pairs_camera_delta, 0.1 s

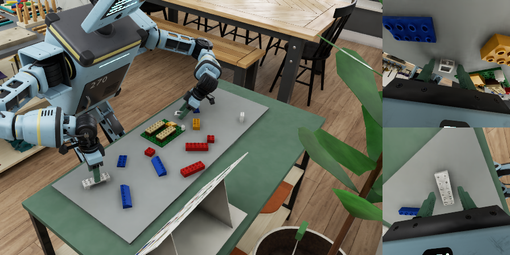R -354 167 1224, -5 80 60, -53 -53 66, 55. L -46 -69 1612, -58 63 52, -6 60 -80, 54. Base. Camera 938, 4 -80 -60

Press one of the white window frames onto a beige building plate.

L: position x=-1 y=-4 z=-3 rotation rx=-0.3 ry=+1.9 rz=-2.5 | base forward=+0 left=+0 turn_left=+0.0
